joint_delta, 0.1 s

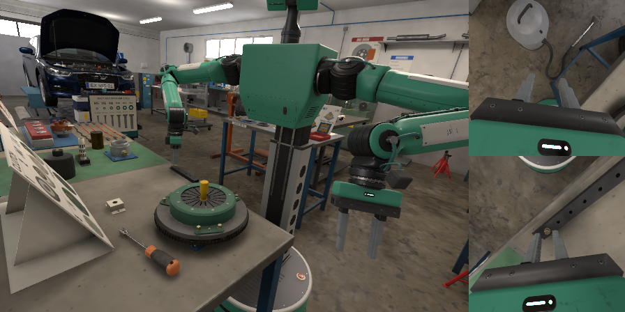R joints 55 78 -95 133 -124 68 -82, 330 -346 53, 0 0 -100, 59 81 0, 22. L joints 50 80 -66 120 57 -72 -110, 498 455 153, 30 15 -94, 43 -90 -1, 46. Torso joints 731. Base. Camera 948 489 445, -74 -59 -33, -64 76 9

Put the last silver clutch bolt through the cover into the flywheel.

R484488493483481485505500 B500500500
